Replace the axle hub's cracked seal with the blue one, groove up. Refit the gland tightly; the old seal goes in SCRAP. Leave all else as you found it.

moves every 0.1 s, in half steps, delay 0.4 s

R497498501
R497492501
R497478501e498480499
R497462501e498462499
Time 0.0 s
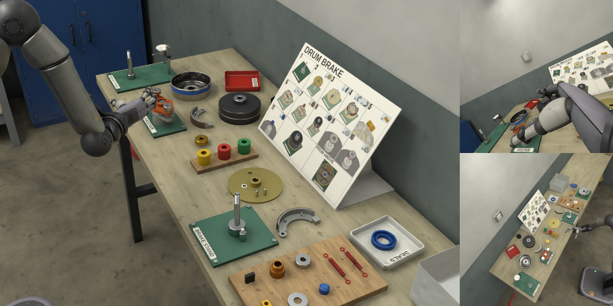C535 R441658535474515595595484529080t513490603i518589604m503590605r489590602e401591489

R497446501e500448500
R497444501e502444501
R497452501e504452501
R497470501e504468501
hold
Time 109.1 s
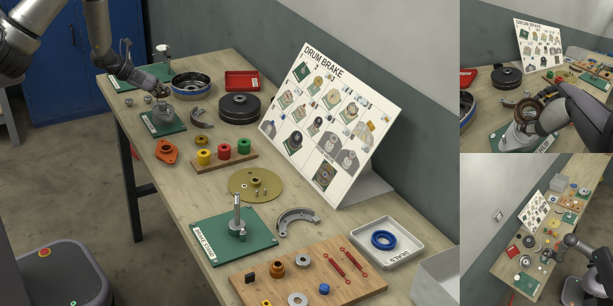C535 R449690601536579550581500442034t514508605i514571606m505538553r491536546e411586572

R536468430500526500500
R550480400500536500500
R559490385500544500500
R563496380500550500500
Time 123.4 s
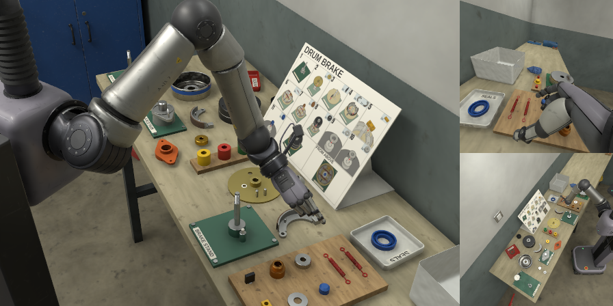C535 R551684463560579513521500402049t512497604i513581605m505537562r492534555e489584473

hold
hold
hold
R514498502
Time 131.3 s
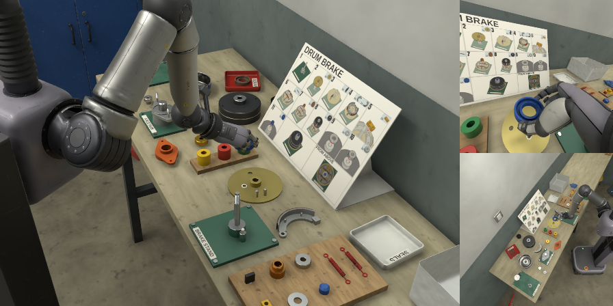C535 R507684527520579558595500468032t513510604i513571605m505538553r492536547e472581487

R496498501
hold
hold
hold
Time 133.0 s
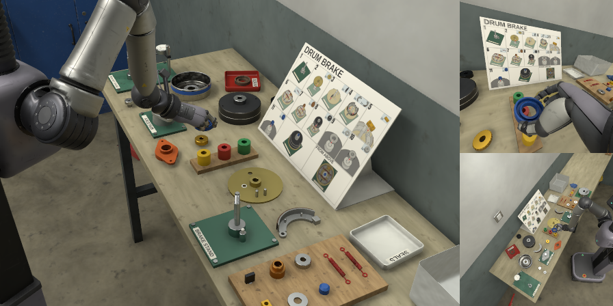C535 R482684550522579558593500465032t513510604i513571605m505538553r492536547e449581509

B519572470
B518572471
B518570471
B517566472
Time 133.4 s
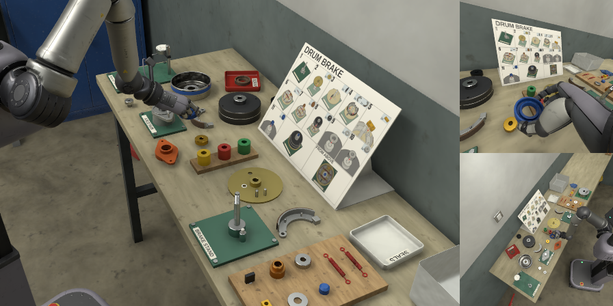C535 R470684565527579556590500457032t513510604i513571605m505538553r492536547e434581527

B516562474
B515557477
B513552479
B511545481
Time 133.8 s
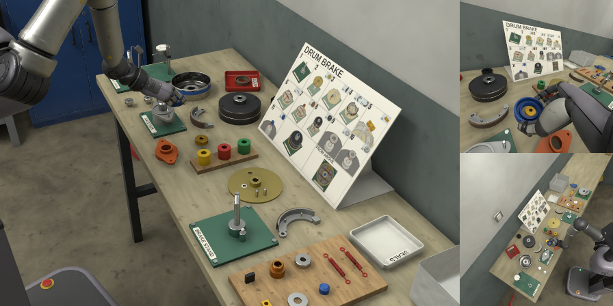C535 R460684582531579553586500449032t513510604i513571605m505538553r492536547e420581547

B509538484
B508530487
B506522491
B503513495
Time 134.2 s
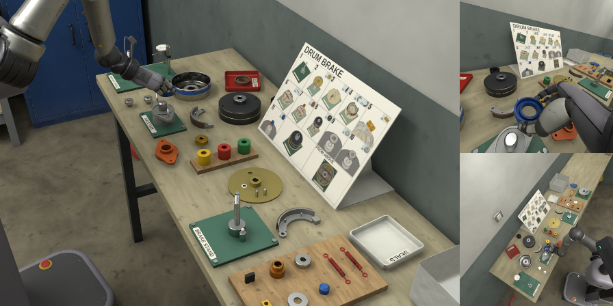C535 R453684595534579551583500444032t513510604i513571605m505538553r492536547e411581562

hold
hold
Rt499511499
hold
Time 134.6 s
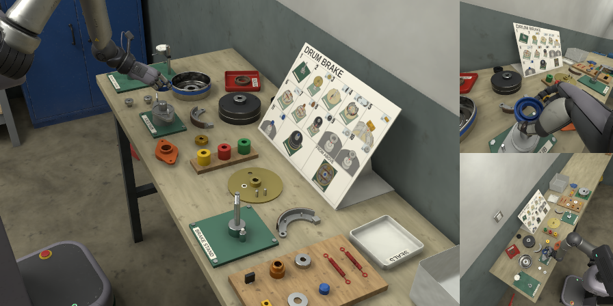C535 R450684601536579550581500442032t513510604i513571605m505538553r492536547e408581569

hold
R492504506
R489514507
R490534505
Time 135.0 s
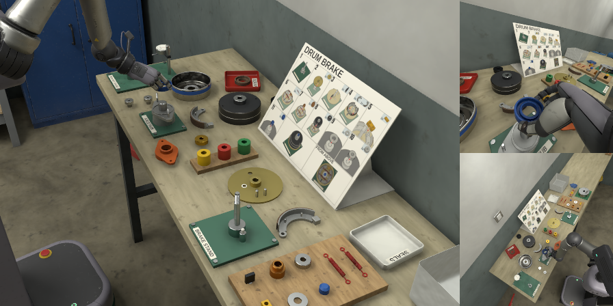C535 R450684600536579550581500442032t512510604i513571605m505538553r492536547e408581569

R492552504
R497554503
R497546501
Rt502511499
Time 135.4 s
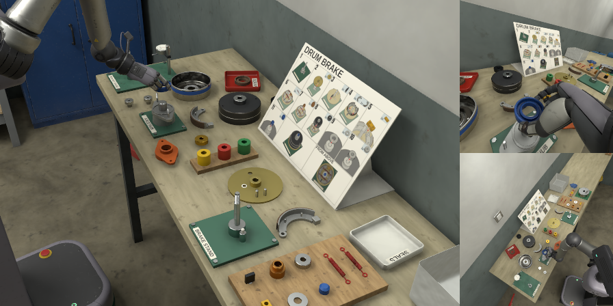C535 R449687601536579550581500442032t512510604i513571605m505538553r492536547e408583571

R498512499
hold
R498500499
hold
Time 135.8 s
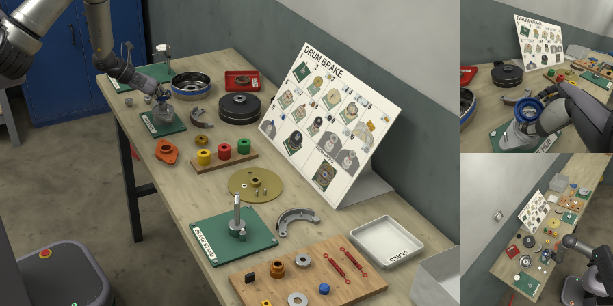C535 R449694601536579550581500442032t512510604i513571605m505538553r492536547e412590575

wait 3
R500498500
hold
hold
R499504497t501509499i501490500
R497508497i501491500
R497514497t501508500i500492500
R499516497t501507500
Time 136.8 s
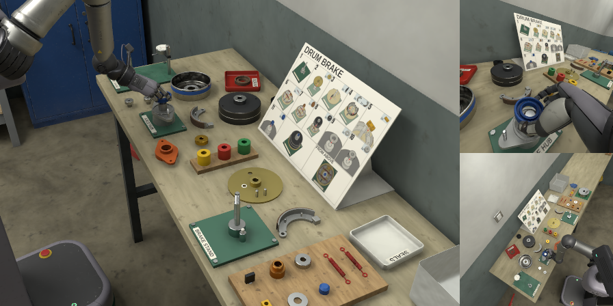C535 R449695601536579550581500442032t513510604i513571605m505538553r492536547e412590575

R498518499i500492500
R498516499
Ri501493500
Rt499507500m500500501
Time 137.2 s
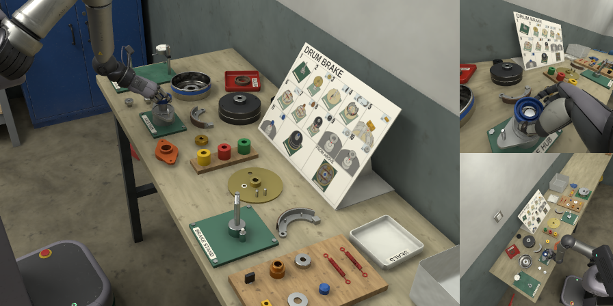C535 R449697600536579550581500442033t513509605i513571605m505538553r492536547e413592576

hold
Rr500499501
Rt498507499
hold
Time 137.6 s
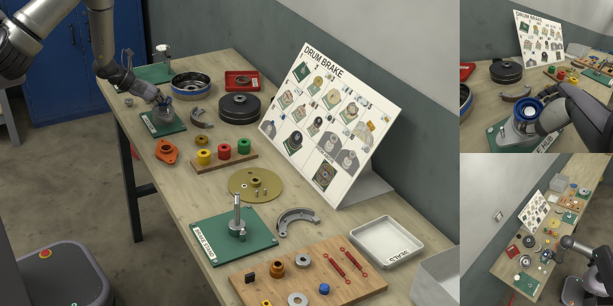C535 R449698600536579550581500442033t515509605i513571605m505538553r492536547e414594576

Rt499504500i500497500
Rt500500501i500499500r500501499
Rt500498500i500501500
Rt500498500i500503500
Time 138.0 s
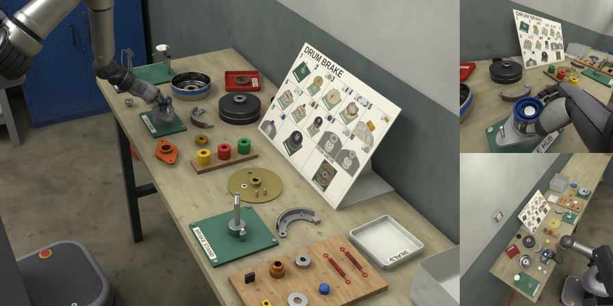C535 R449698600536579550581500442033t514509604i513571605m505538554r492536548e414594576

Rt500497500i500504500
Rt500492500i500508500m500499502r500499502
Ri500506500m500499504r500498505
Rt499495500m500500505r500498505
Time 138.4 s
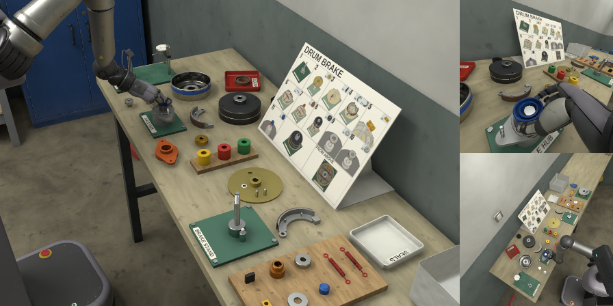C535 R449699600536579550581500442037t514506605i513573605m505538554r492536547e414594577

Rm500500505r500499505
Rm500500504r500499504
Rm500499503
hold
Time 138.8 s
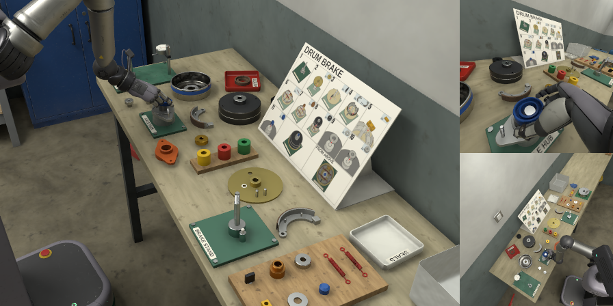C535 R449699600536579550581500442047t514498605i513580606m505537557r492534551e414594577

R499492502r500500501
R499482502m500500501
R499472502
R498464499
R498468499
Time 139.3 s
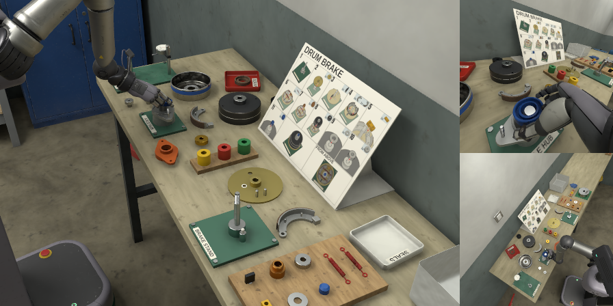C535 R449699600536579550581500442048t513498605i513580606m505536562r492533555e414594577

R498478499
hold
hold
hold
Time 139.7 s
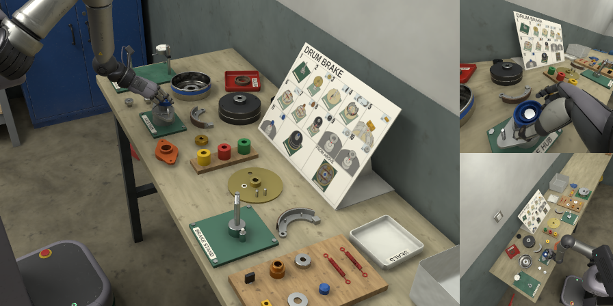C535 R449695600536579550581500442048t513498605i513580606m505536562r492534556e412589574

hold
Rt500499500i501502500m500500504
Rt500497500i503505500m499504519
Rt500494499i505507499m499521535
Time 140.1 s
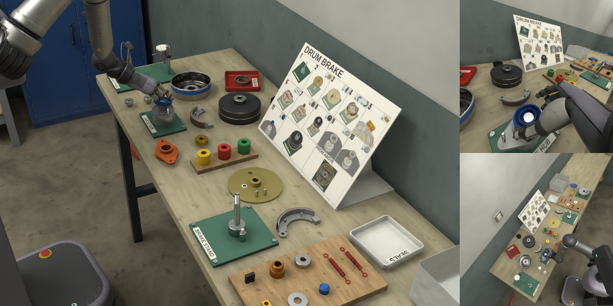C535 R449693600536579550581500442048t513498605i513580606m505536562r492534556e412588574

Rt500493499i506506499m500541536
Rm501543523
Rm501532506
Rm501517500
Rm500508499
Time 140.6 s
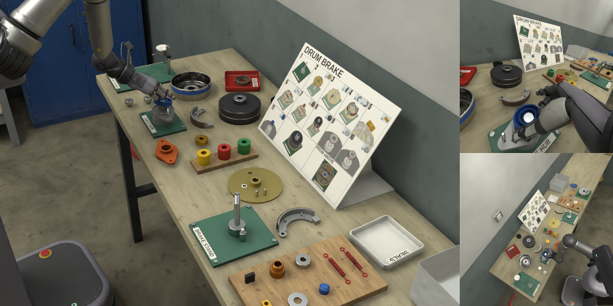C535 R449693600536579550581500442066t513492604i518587605m504555598r492534556e412588574

hold
hold
hold
hold
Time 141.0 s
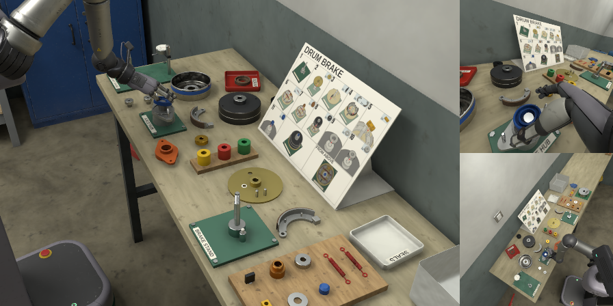C535 R449693600536579550581500442080t513490603i520589604m505588605r492534556e412588574

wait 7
R499498502492492499500t500505501i500498501m500497500
R499498502482482496500t500516501i500489501m500488500
R501498503470470494500t500516501i500488501m500487500
R501498504464462494500t500513500i500489500m500487500
R501498504459456497500t500512500i500490499m500488500
R501498504458454499500t500508500i500489500m500488500
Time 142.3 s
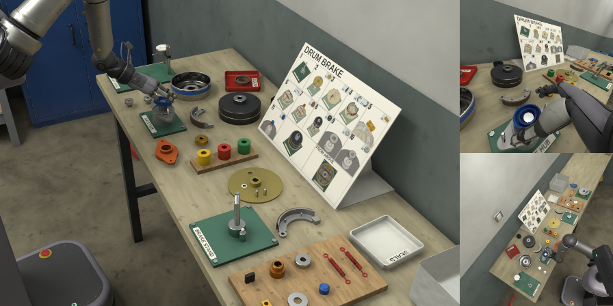C535 R449693600534581548584497446069t513500605i520581606m505582605r492534556e411588574

R501498504460452500500i500494500m500495500
R501498504461452502500t500502500i500495500m500496500
R501498504463450503500t500504500i500499500m500499500
R503496505463450505500t501513498i499495499m500494499r500500498
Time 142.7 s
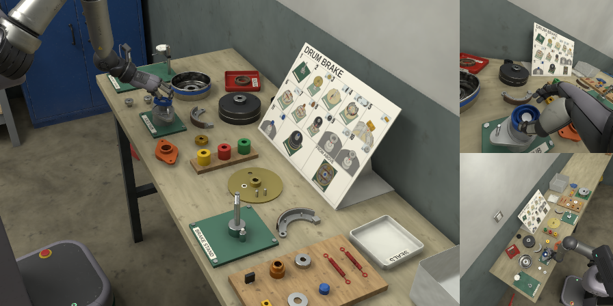C535 R449693601526589538593487466043t513512604i520569605m505568605r492534556e407586577

R503498505464448507500t500504500i500497500m500498500r500500499
R503498503466448508500t499498500i500499500m500500501r500500501
R505500504469448511500r500500501
R503500503470448513500m500501500
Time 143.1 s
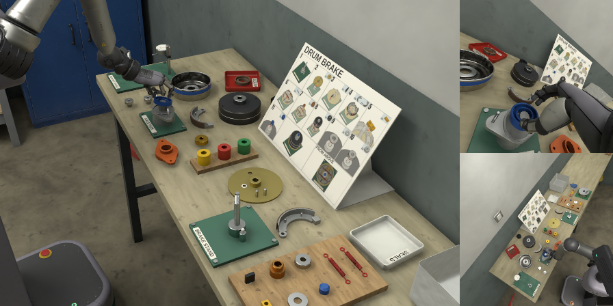C535 R449693601516596524599484496035t513516604i520565605m505564605r492534555e404584577

R501498504475454513500
R501500503477460511500
R499506502487474508500
R499514502492486504500
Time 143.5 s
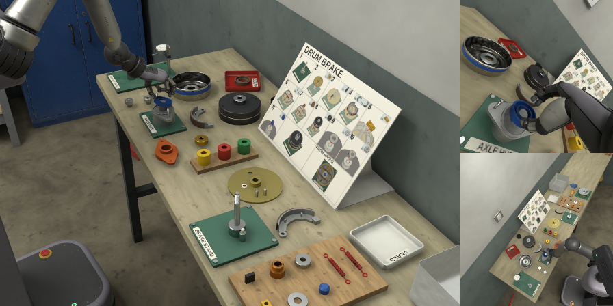C535 R450693601506599509596491527036t513515604i520564605m505564606r492534555e403582575

R499522502
R497526501
R497530501
R499534502t501504500
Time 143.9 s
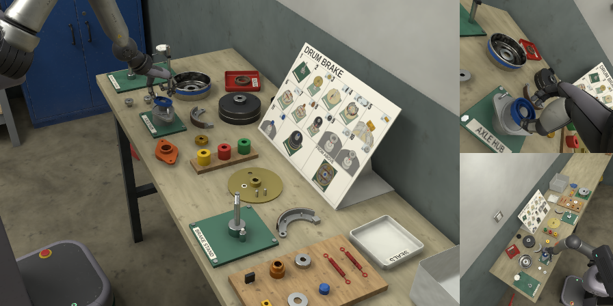C535 R450694601500600500590500544036t512514604i520564605m505564605r492534555e405582573

R503536503t501509500i500497500m500497500
R504532501t501511499i500496500m500496499r500500498
R500532500t501512499i500497500m500497500
R500536500t501514498i500497500m500496500r500500497
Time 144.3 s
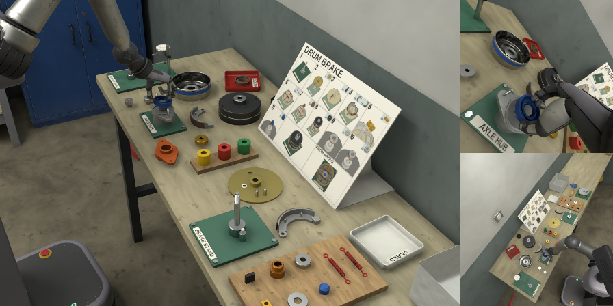C535 R449699601500600500589500545040t512511605i520563605m505563605r492534555e408585574

R498536499t501514498i500497500
Rt501515498i500496500m500496500r500500498
Rt501514498i500497500r500500498
Rt500511499i500499500m500498501r500500498
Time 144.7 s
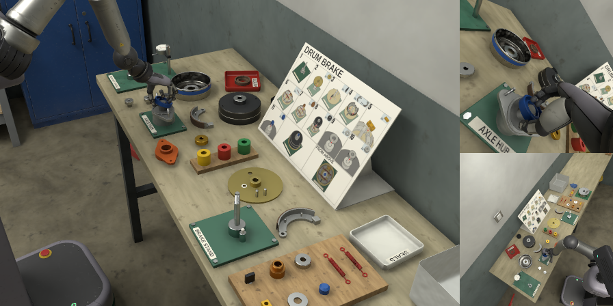C535 R450700601503600501589497545036t513512605i519560605m505561603r492534553e410587575

Rt500509499m500499501r500500498
Rt500508499i500500501r500501498
R496530499t500507499i500501501m500501502
R494522498t500502500i500506501m500505502r500500502
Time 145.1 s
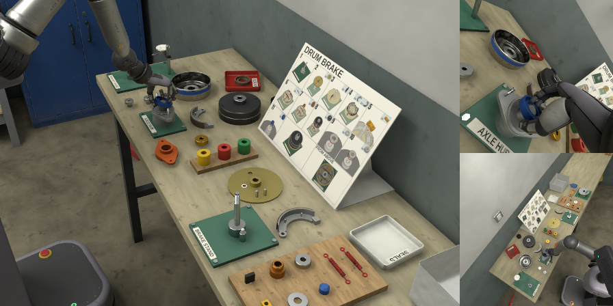C535 R450700602504600502589495544035t513512604i519560604m505560603r492534549e410588575

R495514496t500496500i501511501m500511502r500499505
R493508496t500494500i501512501m500512502r500500506
R493502496t500494500i501513501m500512502r500500504
R494498498t500497500i501513501m500512503
R494492498i501512501m500511503
R496486499i501511500m500511502
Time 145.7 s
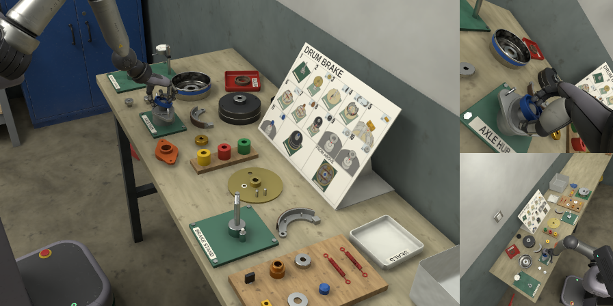C535 R449700601503600501589497545042t513509604i519564604m505565603r492534553e409587575

R498480499i501510499
R501472503
R498468499i500499500m500500499
R497468501i500494500m500495499
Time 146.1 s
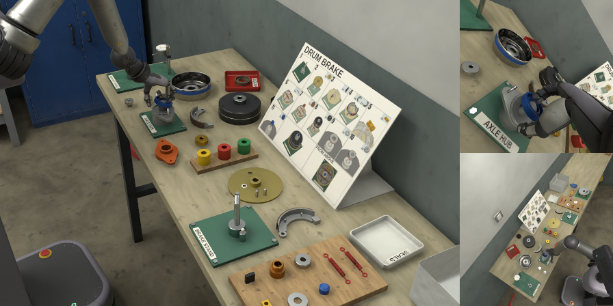C535 R447699600500600500589500545054t513506604i520572606m505573606r492534555e408585574

R496474499
Ri500496500m500496500
hold
hold
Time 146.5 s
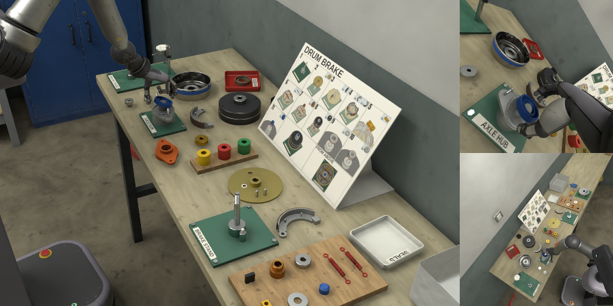C535 R448694600500600500590500545058t513506604i520576605m505577605r492534555e405582573

hold
R501500503498500506500t500492500i500508500m500508500
R504500506494500511500
R512504508489500520500
R518506510487500527500
